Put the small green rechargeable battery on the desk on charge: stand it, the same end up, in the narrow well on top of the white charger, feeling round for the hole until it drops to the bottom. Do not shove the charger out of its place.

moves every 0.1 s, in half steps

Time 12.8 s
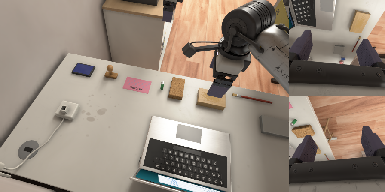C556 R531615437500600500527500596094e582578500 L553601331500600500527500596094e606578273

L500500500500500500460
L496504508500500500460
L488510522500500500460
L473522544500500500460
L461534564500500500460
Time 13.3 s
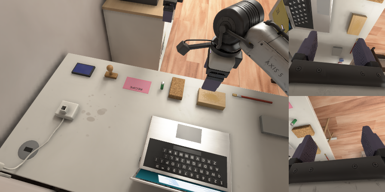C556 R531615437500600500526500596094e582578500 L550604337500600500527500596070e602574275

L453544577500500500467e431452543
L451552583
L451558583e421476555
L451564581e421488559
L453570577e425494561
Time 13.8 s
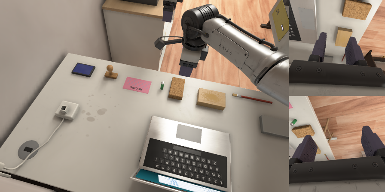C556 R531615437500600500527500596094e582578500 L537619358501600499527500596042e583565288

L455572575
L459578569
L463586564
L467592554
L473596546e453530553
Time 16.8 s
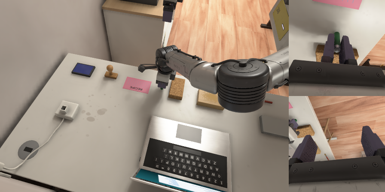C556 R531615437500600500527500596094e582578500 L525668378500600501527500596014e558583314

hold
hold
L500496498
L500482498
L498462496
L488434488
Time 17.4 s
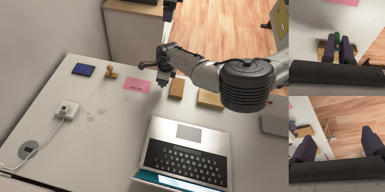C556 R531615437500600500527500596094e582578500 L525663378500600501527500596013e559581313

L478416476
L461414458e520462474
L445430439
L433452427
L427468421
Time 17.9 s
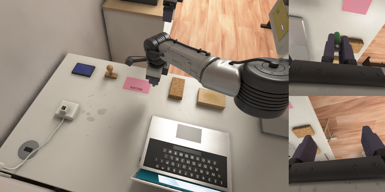C556 R531615437500600500527500596094e582578500 L512645364500600501527499596013e564574306

L423482417
L421490417e498504502
L423498415e494506508
L423502417e486508518
L423508419
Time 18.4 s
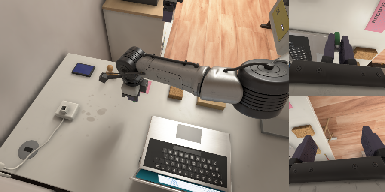C556 R531615437500600500526500596094e582578500 L492643342500600501527499596013e563576307

L427514423
L439520435
L453524449
L470526470
L486524486
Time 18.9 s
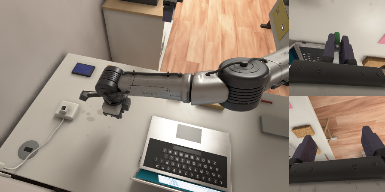C556 R531615437500600500526500596094e582578500 L479648329500600501527499596013e558583315

L494516498
hold
hold
hold
B503500500
B512500500
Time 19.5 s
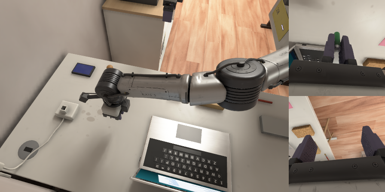C556 R530615437500600500526500596094e581578500 L479650329500600500527500596013e557585316

B525500500
L494496502 B539501500
B551501500
B559501500
B564501499
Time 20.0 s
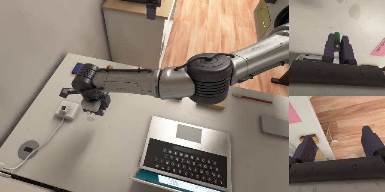C556 R510615442500600500527500596094e561578506 L459650334500600501527500596013e537584321

B566501499
B564501500
B559502500
B552501500
B542501500
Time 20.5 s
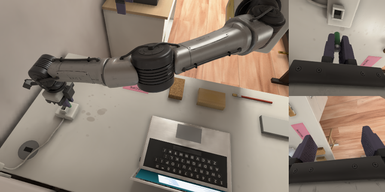C556 R479615450500600500527500596094e531578513 L427650342500600500527500596013e506584329

B530501500
B516500500
hold
hold
hold
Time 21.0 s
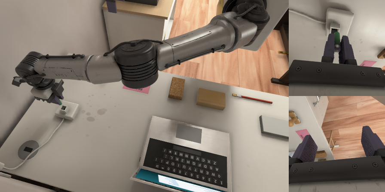C556 R471615452500600500527500596094e522578515 L420650344500600501527500596013e498584331

hold
hold
hold
hold
hold
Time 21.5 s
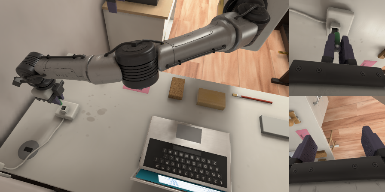C556 R471615452500600500527500596094e523578515 L420650344500600500527500596013e498584331

hold
L500502500
L502506498
L504510496
L506510494
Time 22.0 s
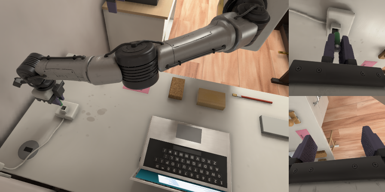C556 R471615452500600500527500596094e523578515 L420651344500600500527500596013e498585331

L506510494
L504510494
L502512498
L500512500
L500510500
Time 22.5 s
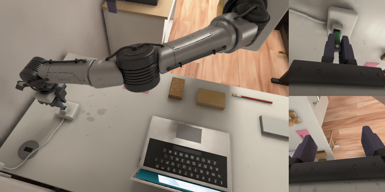C556 R471615452500600500527500596094e523578515 L421654343500600501527500596013e499586330

L500510500
L500510500
L500512500
L500512500
L500514500
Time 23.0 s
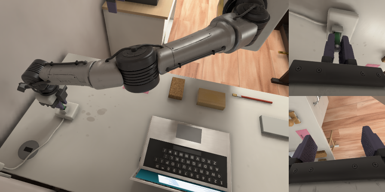C556 R471615452500600500527500596094e523578515 L421656343500600501527499596013e498588330

L500514500
L500516500
L500516500
L500518500
L500518500
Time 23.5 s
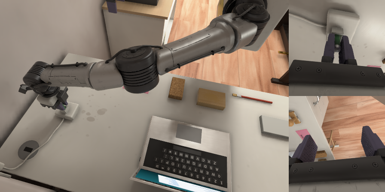C556 R471615452500600500527500596094e523578515 L421659343500600501527499596013e498589331

L500518500
L500518500
L500518500
L500518500
L500522500
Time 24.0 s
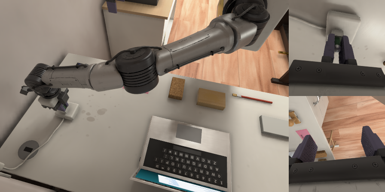C556 R471615452500600500527500596094e523578515 L420661343500600501527499596013e498590331

L502526500
L504500500
hold
hold
hold
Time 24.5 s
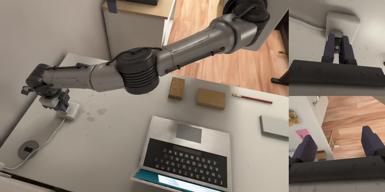C556 R471615452500600500527500596094e523578515 L421661343500600500527500596013e498591331

hold
hold
hold
hold
L500498498500500500540
L500500498500500500540
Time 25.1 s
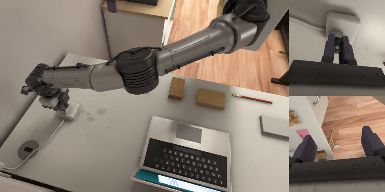C556 R471615452500600500527500596094e523578515 L421661343500600500527500596013e498590331

L500500500500500500540
L500500500500500500540
L500500500500500500540
L500500500500500500540
L500500500500500500540
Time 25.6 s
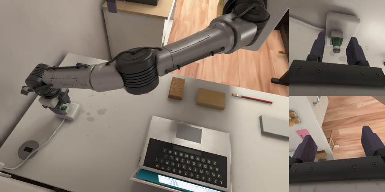C556 R471615452500600500527500596094e523578515 L421661343500600500527500596051e498590331

L500498500500500500540
L500490500500500500539
L500478500
L500458500
L500440500
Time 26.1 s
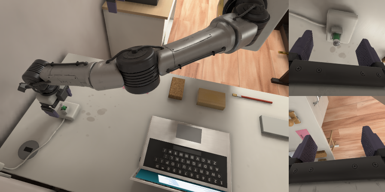C556 R471615452500600500527500596094e523578515 L421655343500600500527500596094e499588330

L500428498
L500426500
L500440500e506466494
L500462500
L500482500
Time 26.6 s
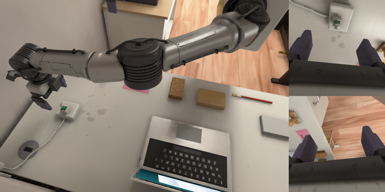C556 R471615452500600500527500596094e523578515 L421640343500600500527500596094e500580327

hold
hold
hold
hold
hold
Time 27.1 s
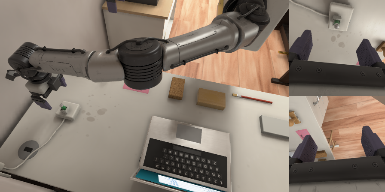C556 R471615452500600500527500596094e523578515 L421640343500600500527500596094e500580327

hold
hold
hold
hold
hold
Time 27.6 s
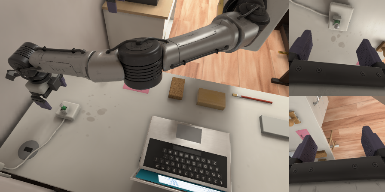C556 R471615452500600500527500596094e523578515 L421640343500600500527500596094e500580327

done
